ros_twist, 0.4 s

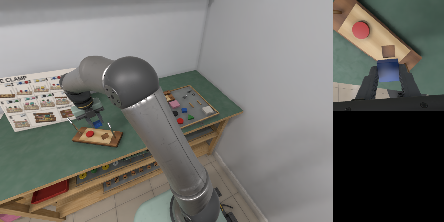R 510 274 901, -1 0 -100, 24 -97 0, 33. Base. Camera 7 118 1394, 64 -28 -72, -39 -92 0

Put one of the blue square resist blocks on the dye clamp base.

twist: {linear: {x: -0.001, y: 0.001, z: -0.167}, angular: {x: 0.00, y: 0.00, z: 0.00}}
gripper: {position: 0.024}
cmd_vel: {linear: {x: 0.000, y: 0.000}, angular: {z: 0.000}}
